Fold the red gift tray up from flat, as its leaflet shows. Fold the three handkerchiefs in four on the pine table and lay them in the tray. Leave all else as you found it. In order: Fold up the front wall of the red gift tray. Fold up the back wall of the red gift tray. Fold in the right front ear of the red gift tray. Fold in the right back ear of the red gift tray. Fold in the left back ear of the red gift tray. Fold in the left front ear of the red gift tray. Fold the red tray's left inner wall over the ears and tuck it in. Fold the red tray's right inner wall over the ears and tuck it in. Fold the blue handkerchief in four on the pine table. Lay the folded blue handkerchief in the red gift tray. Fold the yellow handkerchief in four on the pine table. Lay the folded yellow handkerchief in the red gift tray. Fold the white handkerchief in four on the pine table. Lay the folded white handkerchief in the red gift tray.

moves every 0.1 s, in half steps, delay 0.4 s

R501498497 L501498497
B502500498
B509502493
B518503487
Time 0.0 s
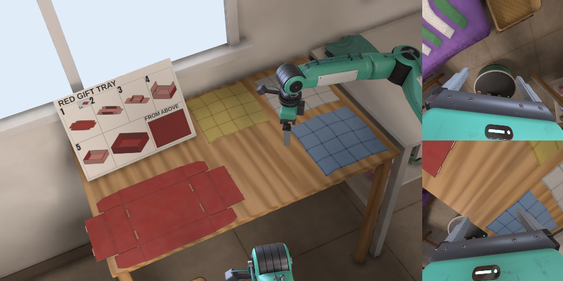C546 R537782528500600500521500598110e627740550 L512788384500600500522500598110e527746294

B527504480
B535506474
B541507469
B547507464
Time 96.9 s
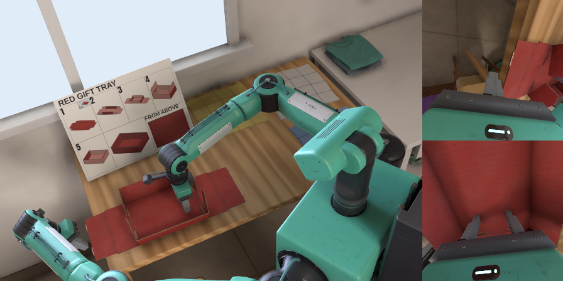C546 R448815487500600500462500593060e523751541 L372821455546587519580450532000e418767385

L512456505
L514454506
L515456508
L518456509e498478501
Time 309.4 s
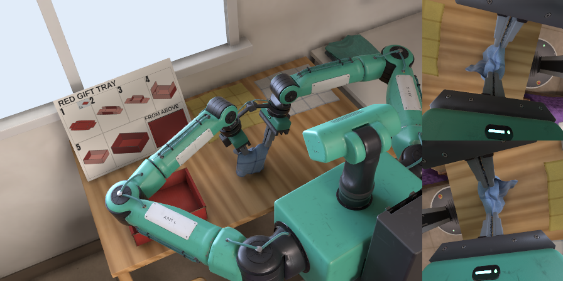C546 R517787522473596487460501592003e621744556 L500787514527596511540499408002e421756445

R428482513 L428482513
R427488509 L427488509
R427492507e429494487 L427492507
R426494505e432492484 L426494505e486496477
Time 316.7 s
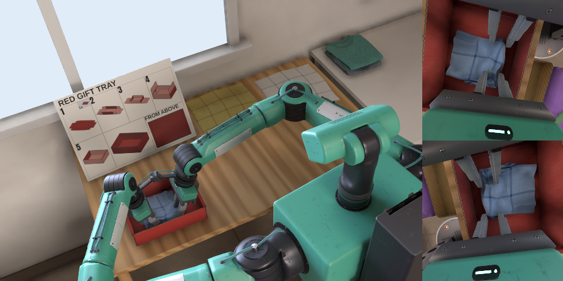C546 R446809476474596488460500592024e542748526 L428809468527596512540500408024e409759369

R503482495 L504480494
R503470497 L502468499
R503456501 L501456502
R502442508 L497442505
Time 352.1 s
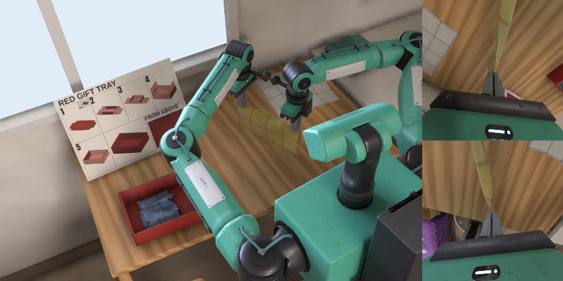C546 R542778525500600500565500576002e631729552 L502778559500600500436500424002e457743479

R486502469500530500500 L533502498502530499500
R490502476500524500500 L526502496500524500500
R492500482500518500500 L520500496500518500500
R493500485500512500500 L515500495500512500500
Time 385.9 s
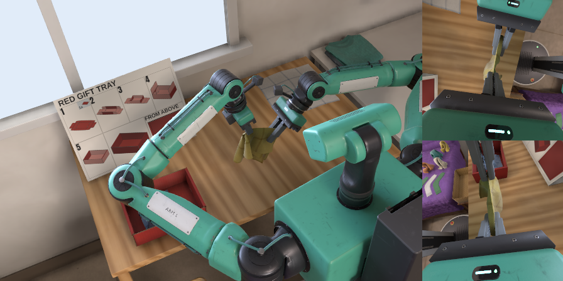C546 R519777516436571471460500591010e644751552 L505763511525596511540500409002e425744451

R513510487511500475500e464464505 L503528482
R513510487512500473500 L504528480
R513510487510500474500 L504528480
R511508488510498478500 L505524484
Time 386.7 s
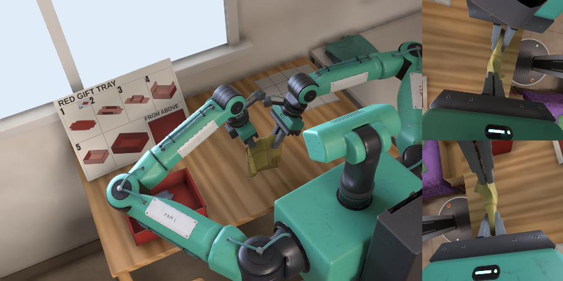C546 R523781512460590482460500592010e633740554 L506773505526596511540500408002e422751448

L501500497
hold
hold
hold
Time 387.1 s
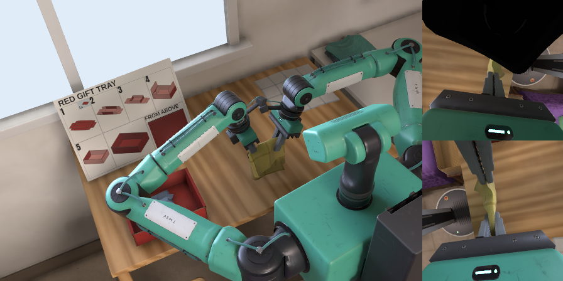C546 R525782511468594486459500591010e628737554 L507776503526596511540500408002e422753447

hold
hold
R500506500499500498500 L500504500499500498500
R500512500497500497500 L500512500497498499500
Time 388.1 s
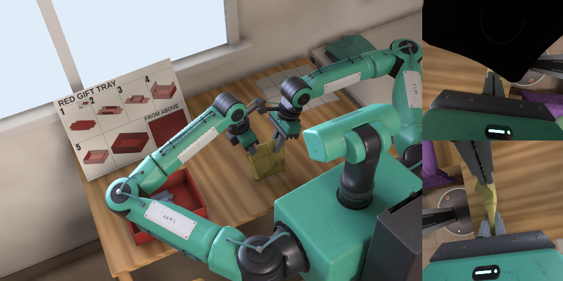C546 R524785512470594484459503591010e627738555 L507779504527596509540497409002e422754447

R493530517480500490500e484524503 L490532522479500492500
R492528520478500490500 L488530523478500490500
R490526522478500490500 L489528525478498490500
R490526520479500492500 L489526525480498492500
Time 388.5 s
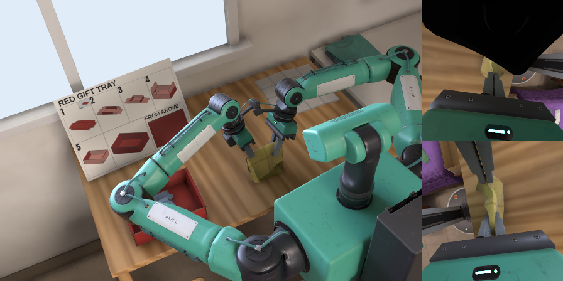C546 R523793514475592471460518590010e626745556 L505786508532595496540482410002e423760449

R490526520480500492500 L489526525480500492500
R491522524480502492500 L487526525480500492500e523512524
R489522525482500491500 L488526527481500493500
R489522525483500493500 L488524529483500493500
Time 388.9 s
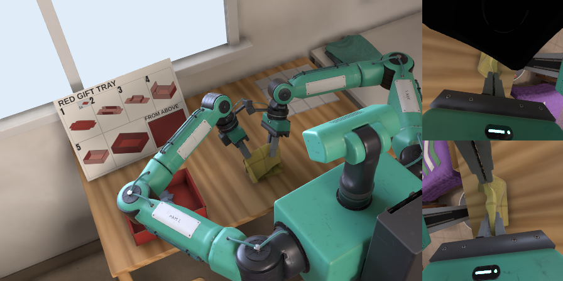C546 R521799519482588455462536585010e623751556 L503793513539590480538464415002e426765453

R490520526483500493500 L488524529483500493500
R490520526483500493500 L486522530483500493500
R489516525487500494500 L487518525487500494500
R490514520492500496500 L490514520492500496500e519492521
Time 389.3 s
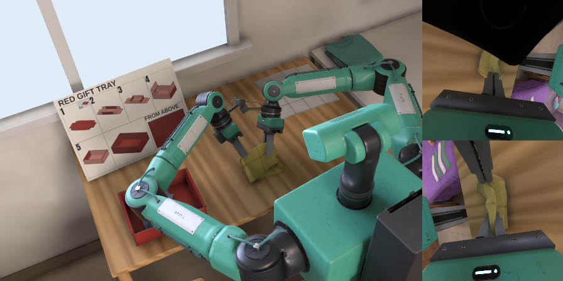C546 R519805524488581443465551579010e618757556 L500799519545583467535449421002e431768458

R492508515497500497500 L492510515496500499500e514480518
R494506508497500499500 L495504512e510482511
R497502503 L497502505500500500500
hold
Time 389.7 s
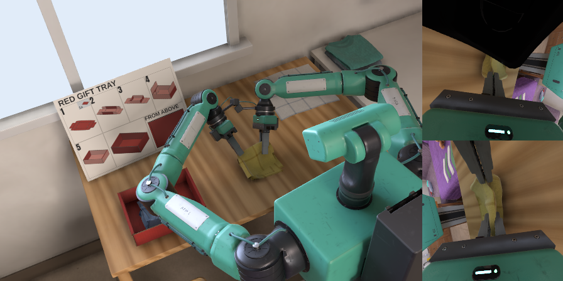C546 R516809530492574433468562572010e613763556 L497804526550575457532438428002e437772463

hold
hold
hold
Re499528496
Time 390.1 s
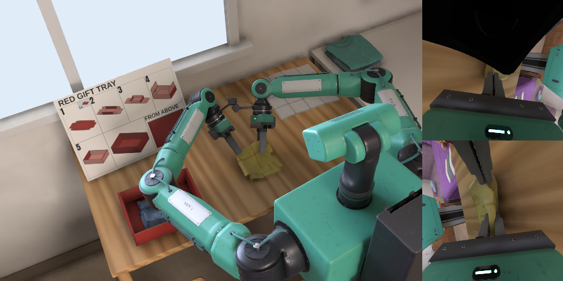C546 R515811533493572431469564570010e610764556 L496806529550574455531436430002e439768466

Re494548494
Re495552491
Re493550490
R501492496 L502492493
R501484491504500501500 L503484491503500501500
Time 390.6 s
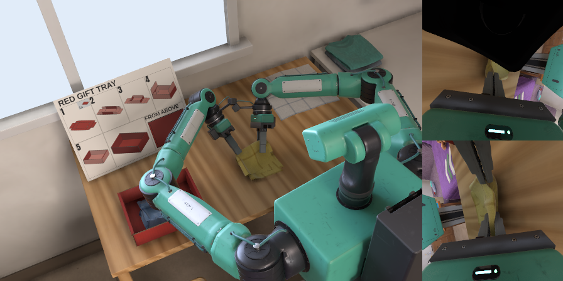C546 R515811533493572431469564570010e611766556 L496806529550574455531436430002e439768466

R504472486507502502500 L504472486507500502500
R506462486508502504500 L505462484509500501500
R507452483510502505500 L507450481509502503500
R505442477512502505500 L506440479510504505500
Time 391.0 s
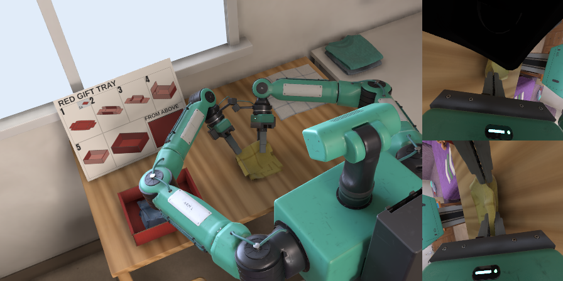C546 R515811533493572431469564570010e611775554 L496806529550574455531436430002e439768465

R505436475511506503500 L503434478512508505500e487464492
R502436474509510503500e507484502 L501434479509510503500e491462497
R498434473508512504500 L498434480509512503500e492448496
R493436471508514504500e501490502 L493434479509516503500e492436494
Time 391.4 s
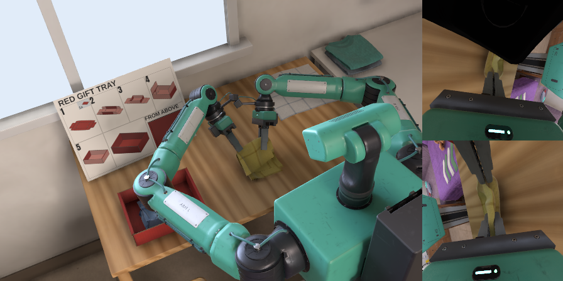C546 R516803530490576436468559575010e614771555 L497798526548578459532441426002e435765463

R485438465507520502500e497470503 L484436478507520502500e495432491
R479442461504524501500 L477442476504524501500e497434490
R469444457504526501500 L469446474504528501500e499436490
R463450455503530501500 L464450474503530501500e500438487
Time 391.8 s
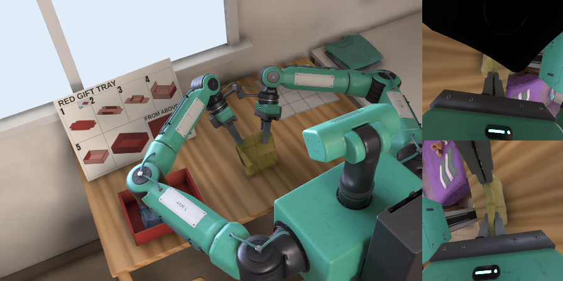C546 R517789525484581443472552581010e616766556 L497784522543582463529448419002e432755461

R457456453500532500500 L459454476500532500500e505436488
R456462453500532500500 L457460476500532500500e506436486
R450466455501532502500 L455466477500532500500e503448482
R448470456501532502500 L452470475500532500500e503454484
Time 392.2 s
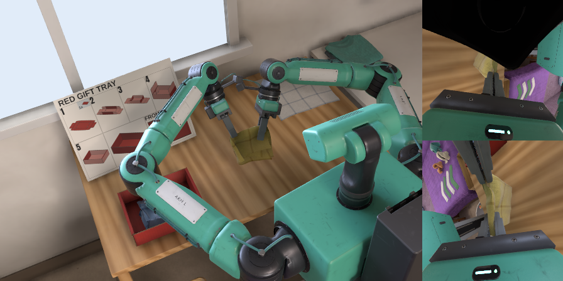C546 R512777517474583451486547587010e614758557 L492772517535585460514453413002e431740458

R444478457500532500500 L450478476501532502500e505450484
R442484458500532500500 L451484478501532502500e510440480
R440486458500532500500 L449486479501534502500e514438479
R438490459500532500500 L447488479501534502500e514446479
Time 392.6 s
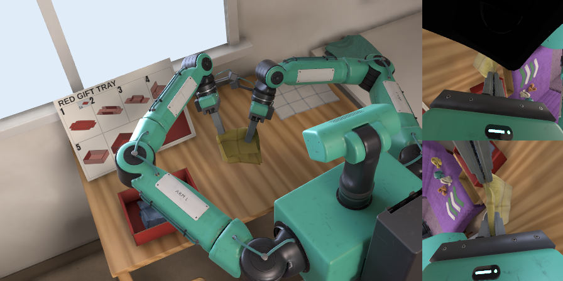C546 R502768507462583459508547588010e607750556 L483763512524585452492453412002e431726454

R435492462501532502500 L445492480500532500500e510458480
R433496463501532502500 L445494480500532500500e506466479
R431498463500532500500 L445496480501532502500e502474480
R431500463500534500500 L445498480501534502500e498482480
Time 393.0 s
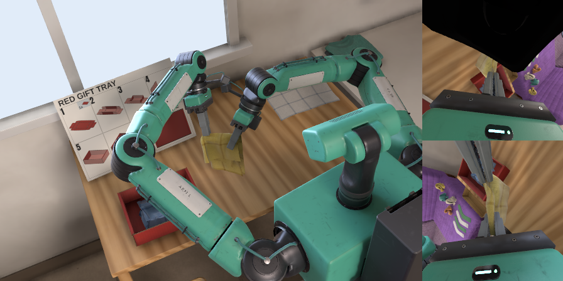C546 R489765498454583470529547583010e595742554 L472759507512585448471453417002e433714449

R430500464501532502500 L445500478501532502500e499480477
R430500464501530502500 L445500478501530502500e504470473
R430502466500530500500 L446500477500530500500e498478473
R431502468500528500500 L447502479500530500500e487496473
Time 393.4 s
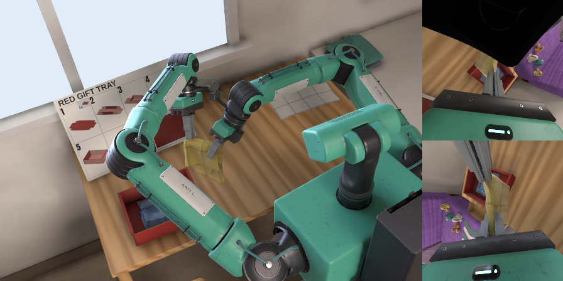C546 R474764490448583482549547574010e580734549 L459758503499585447452453426002e434705443

R429504470500526500500 L445504478501528502500e481506473
R429504470503526501500 L445502478501524502500e478508469
R432504471503524501500 L446502475500522500500e478510469
R434506471501520502500 L446506475500520500500e478512469
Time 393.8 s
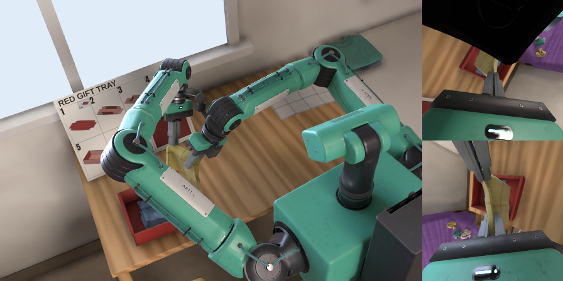C546 R458764482445583494565547560010e563727539 L447759498486585448436453440002e433700437

R435508473501518502500 L446510477501520502500e478514469
R435512475500518500500 L446514477501518502500e478514469
R447520479500514500500 L456520481500514500500
R463526484501508502500 L468524485500508500500
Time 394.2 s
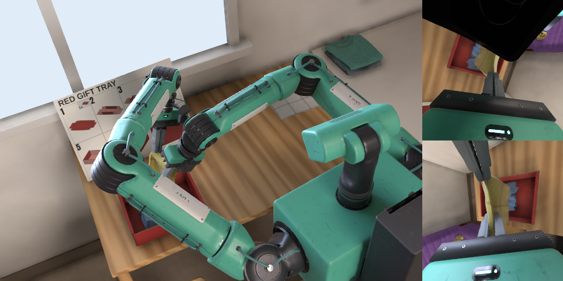C546 R442766475445583506575546547010e548724526 L434760493477585452425453453002e428701429

R478524490501504502500 L480524490501504502500
R488520495 L487520494
R495512497 L496510495
R499504498 L501502497
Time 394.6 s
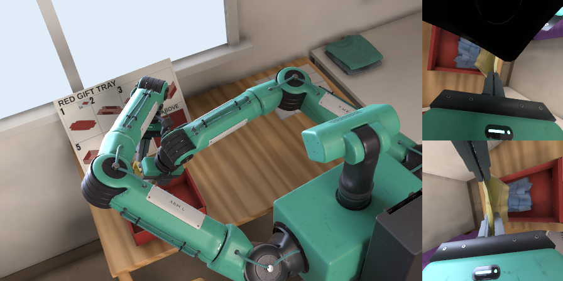C546 R428769469446583512581546537009e536725513 L422764488471585456420453463002e424704422

hold
hold
hold
hold
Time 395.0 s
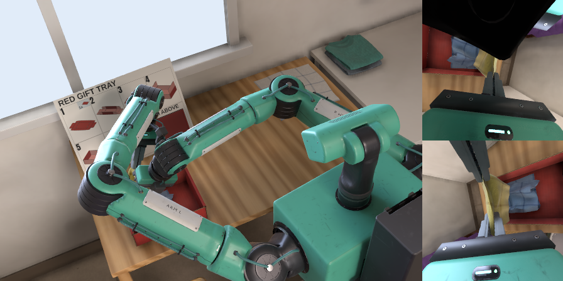C546 R424774468446583514581547535009e532728510 L419769487470585457419453464002e422706420

R504496501 L503498501
R507496502 L505498503
hold
hold
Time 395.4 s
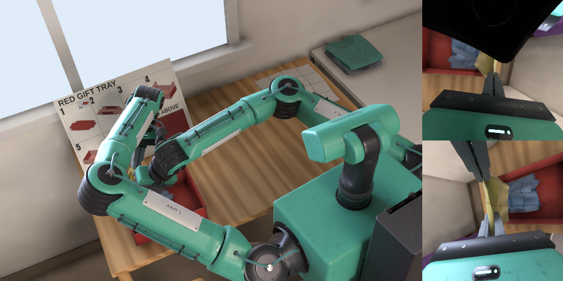C546 R424774468446583514581547535009e532728510 L419769487470585457419453464002e421706420

hold
hold
hold
hold
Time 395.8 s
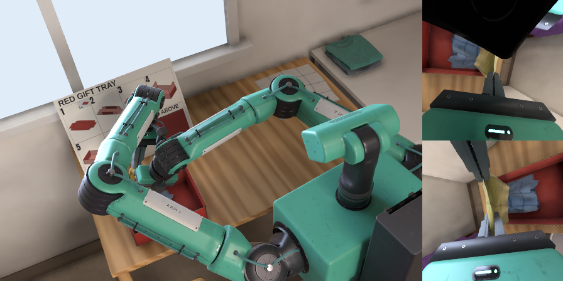C546 R424774468446583514581547535009e533728510 L419769487470585457419453464002e422707420

hold
hold
R502504499 L502500499
R502510499 L503506501
R501514502 L503514503
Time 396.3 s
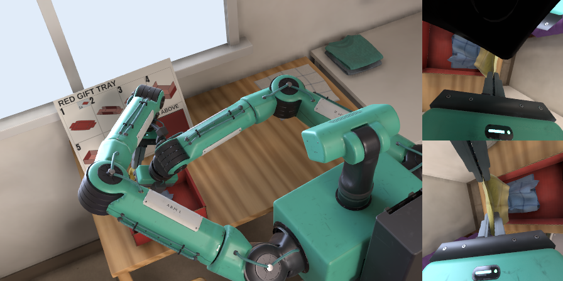C546 R424774468446583514581547535009e533728510 L419769487470585457419453464002e422707420

R501518504 L504518505
R506526506 L504524507e500508515
R509530508 L506528506e501510516
R511530507 L511530507e499514517
R512530505 L513530506e499514517
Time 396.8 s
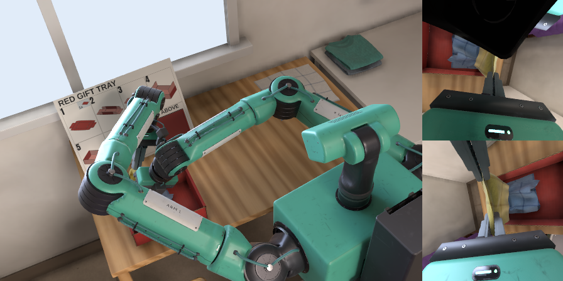C546 R424776468446583514581547535009e532730510 L419771487470585457419453464002e421707421

R514530504 L514530504e499514517
R514530504 L514530504e499516517
R511530503 L511532503e499516515
R509532503 L507532502
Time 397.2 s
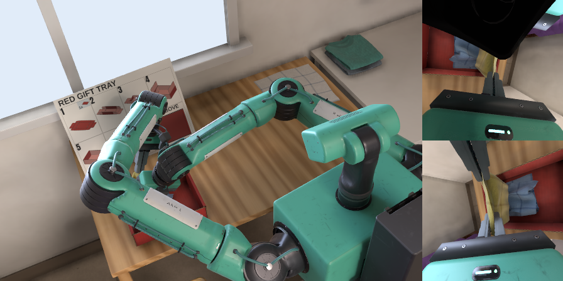C546 R425783470446583514581547535009e533733513 L420777489470585456419453464002e421709424

R509532501 L507530502
R509530501501500502500 L509530503
R514528504499500504500e506512511 L514528506499500503500
R519526507 L519526507497500505500
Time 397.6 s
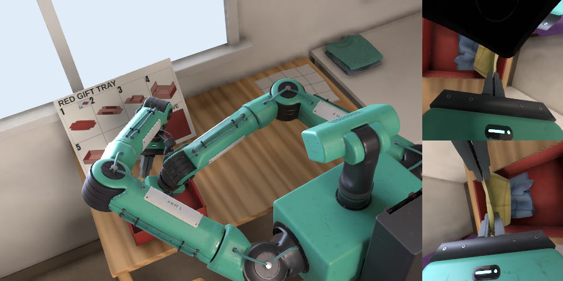C546 R427790471446583514581547535009e534736515 L422785490470585456419453464002e421712427

R524520509497500505500 L526522508497500505500
R526514508497500505500 L528516510497500505500
R526508510 L526510510e513500527
R523506507 L523506507501500502500
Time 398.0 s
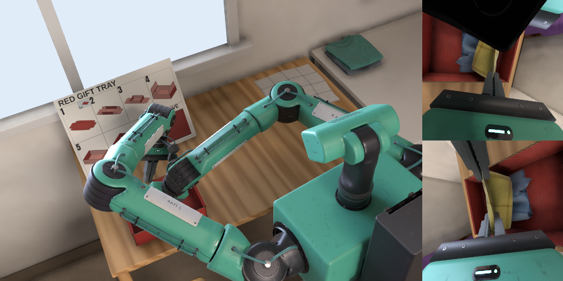C546 R429797472445582514580548535009e535739517 L424792491469584456420452464002e421715430

R518504505 L518502505
R514502504 L514502504
hold
hold
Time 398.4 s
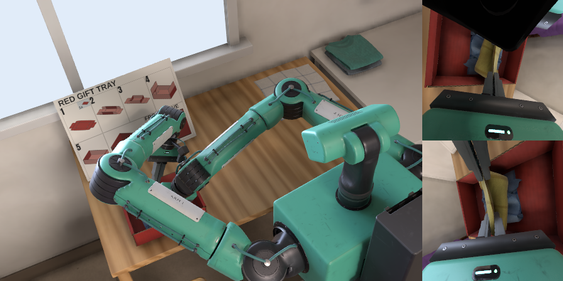C546 R434801474442581512579551534009e539741522 L429796493466582454421449466002e423716435

hold
R507500502499498503500 L507500502
R514502504499498503510 L512502505500502500515
R516502505499500503508 L514500506
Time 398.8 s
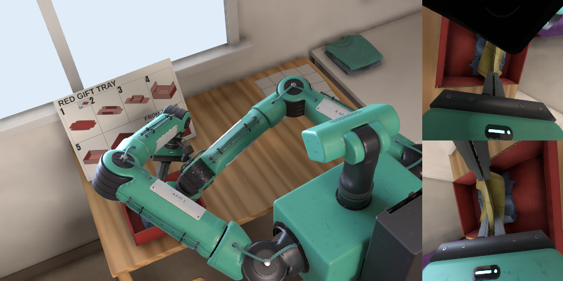C546 R436802475443581512579551534009e540741524 L431797494466582455421449465002e424716437

R514498504499500503511 L514498504501500502520
R514498504500500500500 L514498504
R514498506500500500519 L516496505500500500508
R517496507 L519496507
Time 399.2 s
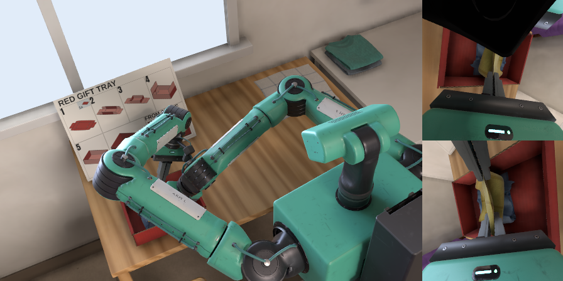C546 R437802476442580511578552535017e542741525 L432797495466583455421449466008e424716438

R519494507500500500515e511490509 L519494507
R521492506 L521492506
R521490506 L521490506
R517486507 L518488505
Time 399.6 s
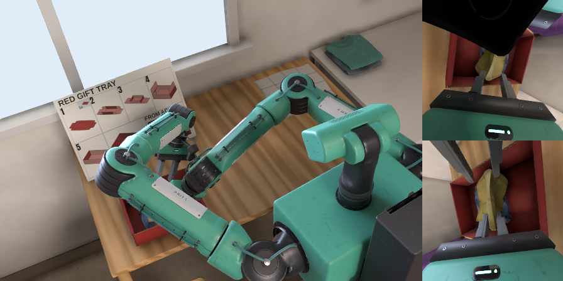C546 R440803477441580511578552534023e544742528 L435797496466582455421448466036e425716440

R514484506 L514486506500500500503e512490511
R516480505 L516480505
R521474508 L521472508
R526468510501498497500 L526466510500498500500
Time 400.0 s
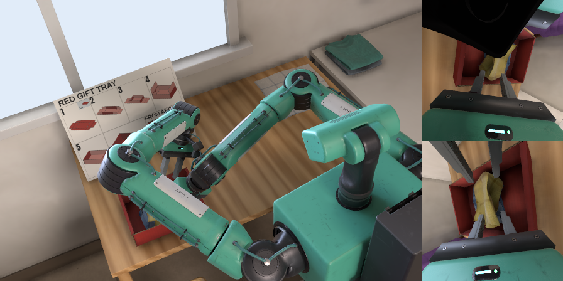C546 R444801478441580511578552534038e547739530 L439796498466582455421448466036e427716442

R531462513 L529462512501498497500
R532460515501496497500 L531460511503496495500
R533460512503494495500e527470512 L530458514503494495500
R535460516504494492500 L528460516502492493500
